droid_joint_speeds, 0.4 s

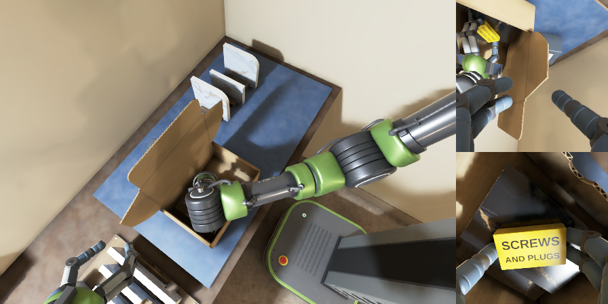R joints -48 30 65 -40 -97 -89, 509 145 83, 0 0 -100, -67 74 0, 70, tips 0 -44 145, 12 42 146, -12 43 147. L joints 37 17 106 49 -82 -164, 578 364 292, 30 -72 -63, 93 38 1, 43, tips 0 31 145, 12 -30 147, -12 -30 147. Torso joints 702. Base. Camera 358 244 795, 24 -33 -91, -85 -52 -4

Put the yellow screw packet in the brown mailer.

[0.00, 0.00, 0.04, 0.00, -0.03, -0.02, 0.56, 0.000, -0.017, 0.002, 0.000, 0.019, 0.002, 0.000, 0.015, 0.002, 0.00, 0.00, 0.00, 0.00, 0.00, 0.00, 0.65, 0.000, 0.000, 0.000, 0.000, 0.000, 0.000, 0.000, 0.000, 0.000, 0.000, 0.000, 0.000, 0.000]
